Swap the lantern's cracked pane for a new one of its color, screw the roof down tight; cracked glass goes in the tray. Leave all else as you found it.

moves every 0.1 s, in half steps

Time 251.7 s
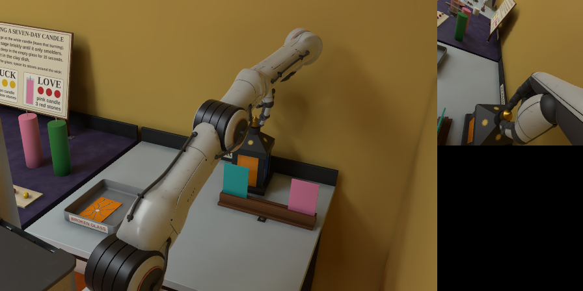C527 R536638577500600500438500579013t522542676i523592678m508561605r486557594l469556584e504597471

Rt500503501i500500499
R500500496500502500500t500503500i500501499
R500500496500504500500t500504500
R499498497500508500500t500502499i500499500
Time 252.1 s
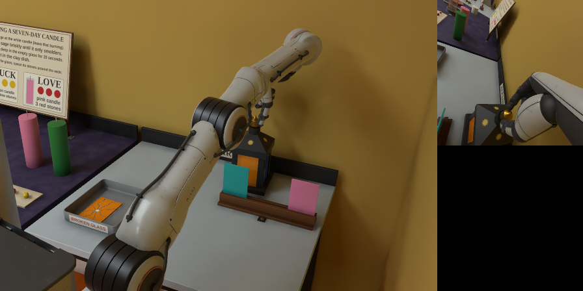C527 R536638577500600500440500580010t522546677i523592678m508562605r486557594l469556584e503596470

R498496499500522500500t500506498i500492498m500500498r500501498l501500498
R498498499500536500500t501512497i501487497m501500495r500500496l501501496
R499496497500544500500t502514496i501486496r500500496
R499496497501554498500m500500495r500500496l501501496
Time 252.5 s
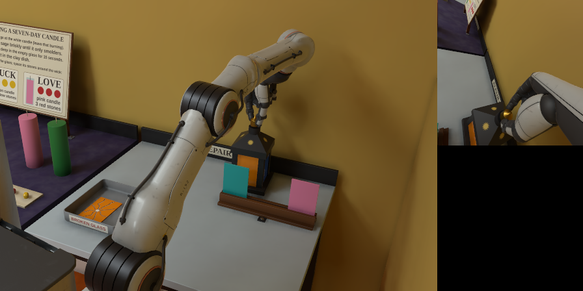C527 R536638577499600499465501594008t521546676i522590677m509562601r486557590l470557580e497585464

R499498497502562496500m500500496r500500496l501501497
R499498497502562496500m500500496r500500496l500501497
R499498497501558498500m500500496r500501496l500500497
R499498497501554498500m500500496r500501496l500501497
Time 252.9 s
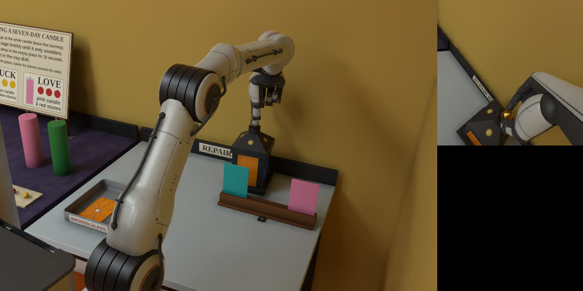C527 R536638577499600499510501600008t521547676i522590677m509562595r486557585l470558576e488573455

R499498497502552496500m500500496r499501496l500501497
R499498497502550496500m500500496r499501496l500501497
R500498500499548497500
R501498498499548497500m500501497r500502498l500501498
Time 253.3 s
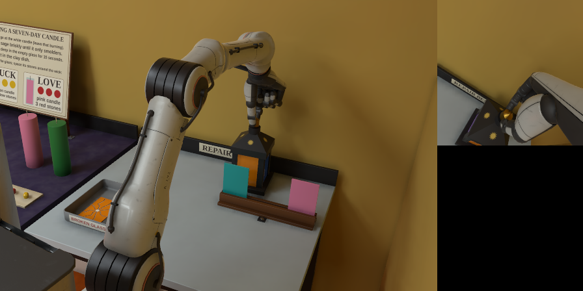C527 R535638577499600500546500589008t521546676i522589677m509562591r486558580l469559573e482569452

R501498498499550497500
R501498498499554497500
R501498498499560497500t501514496m500501500r499502499
R500498500496572498500
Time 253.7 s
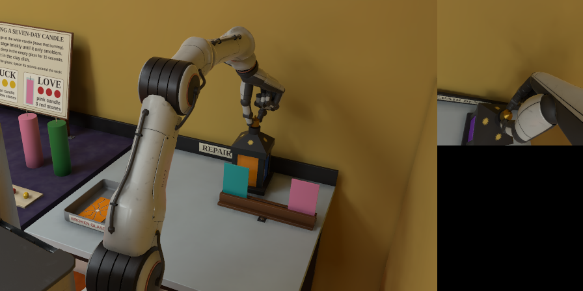C527 R535638577499600501575500566009t522546676i522589677m509563589r486560580l469560572e478569454

R500498500496580498500
R500498500497580497500
R500498500497576497500
R501498498496564498500
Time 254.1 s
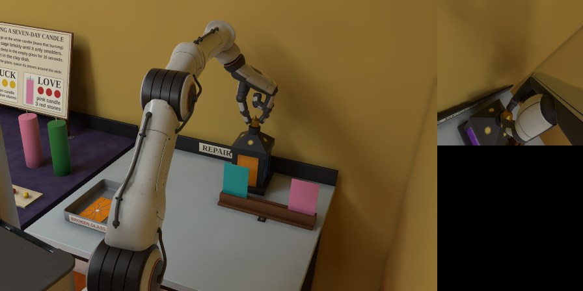C527 R535638578500600502600500506009t520546676i522589677m509564589r485561579l469560572e476579467

R501498498496552500500
R501498498497542501500
R501498498497522501500
hold
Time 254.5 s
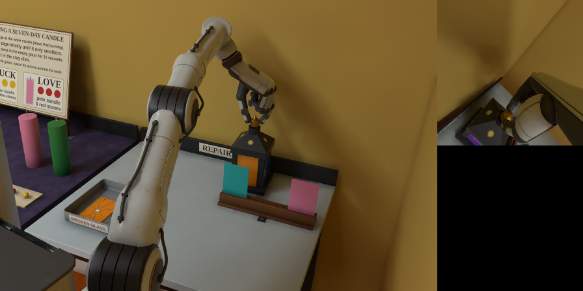C527 R535638578500600501598500482009t519546676i522589677m509564589r485561579l469560572e478592479

hold
hold
Rt503508498i501493498
R499498497500498500500t500501500i500499500
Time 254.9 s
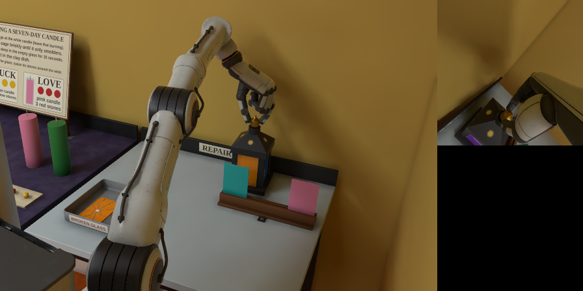C527 R535638578500600500598500482009t519546676i522589677m509564589r485561579l469560572e478593479

R499498497500494500500t500499500i500501500
R501498498500486500500t500499500i500501500
R502498496500468500500t500498500i500501500
R501498494502452501500i500501500
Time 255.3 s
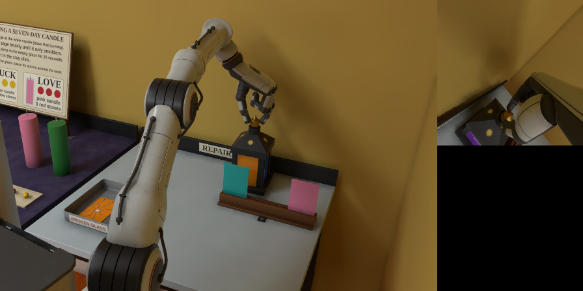C527 R535638578501600499600499495012t519544676i522591677m509564589r485561579l469560572e477587475

R501496494502440501500
R500496496502428501500i500499500
R502498496504422502500i500498500
R501496494504420502500r501500500l499500500
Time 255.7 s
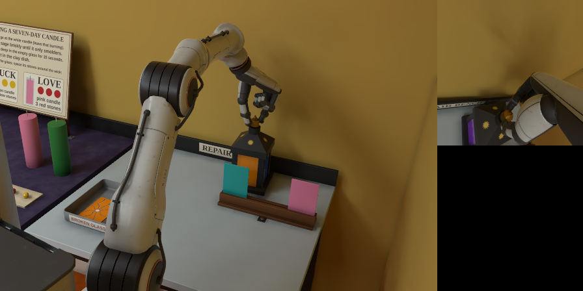C527 R535638578500600498585501552013t519543676i522591678m509564589r485561579l469560572e477573460

R502496495504428502500
R502496496504436502500
R502496496504442502500
R502494496505448502500i500498499r499500500l501500500
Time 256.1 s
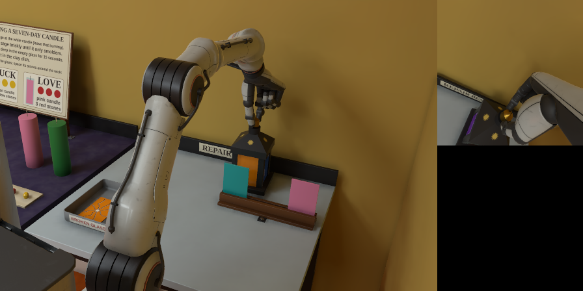C527 R535638578501600498556501583013t519543676i522591678m509564589r486561579l467560572e480569453

R502496496505452502500
R502496496504452502500
R500496496502452501500
R499498497501450503500
